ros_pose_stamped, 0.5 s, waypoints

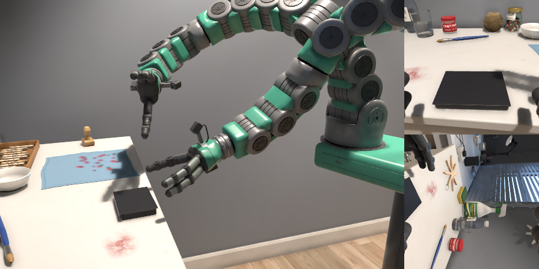R 650 -430 205, 63 74 -24, 15 18 97, 126, tips 0 -75 146, 12 74 147, -12 74 147. L 667 -341 59, 92 -26 -30, -30 -95 -9, 126, tips 0 75 145, 12 -74 147, -12 -74 147. Camera 1057 266 369, -62 -73 -28, -76 65 -1
right_pose: {position: {x: 0.6497, y: -0.4296, z: 0.2046}, orientation: {x: 0.270, y: 0.738, z: 0.580, w: 0.215}}
right_gripper: {position: 0.1261}
right_thumb: {thumb_x: 0.0000, thumb_y: -0.0749, thumb_z: 0.1456}
right_index: {index_x: 0.0115, index_y: 0.0737, index_z: 0.1467}
right_middle: {middle_x: -0.0115, middle_y: 0.0737, middle_z: 0.1467}
left_pose: {position: {x: 0.6666, y: -0.3406, z: 0.0590}, orientation: {x: 0.791, y: -0.149, z: 0.590, w: 0.056}}
left_gripper: {position: 0.1261}
left_thumb: {thumb_x: 0.0000, thumb_y: 0.0751, thumb_z: 0.1455}
left_index: {index_x: 0.0115, index_y: -0.0741, index_z: 0.1465}
left_middle: {middle_x: -0.0115, middle_y: -0.0741, middle_z: 0.1465}

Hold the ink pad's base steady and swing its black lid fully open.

right_pose: {position: {x: 0.6500, y: -0.4286, z: 0.2039}, orientation: {x: 0.272, y: 0.734, z: 0.584, w: 0.213}}
right_index: {index_x: 0.0115, index_y: 0.0736, index_z: 0.1468}
right_middle: {middle_x: -0.0115, middle_y: 0.0736, middle_z: 0.1468}
left_pose: {position: {x: 0.6668, y: -0.3463, z: 0.0574}, orientation: {x: 0.791, y: -0.145, z: 0.592, w: 0.054}}
